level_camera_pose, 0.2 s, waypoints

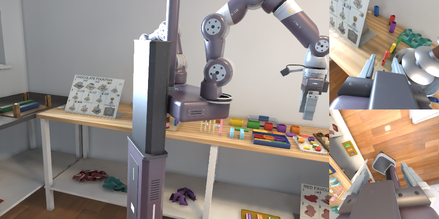R 499 200 828, 0 100 0, -37 0 -93, 94. L -138 381 1606, -22 50 84, 97 0 26, 49. Base. Camera 1337, 1 25 97, 100 -6 0
R625550457500600500463500407094 L466595652478550584597500526049 B500500500

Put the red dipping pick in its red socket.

L462586649478550584597500526056
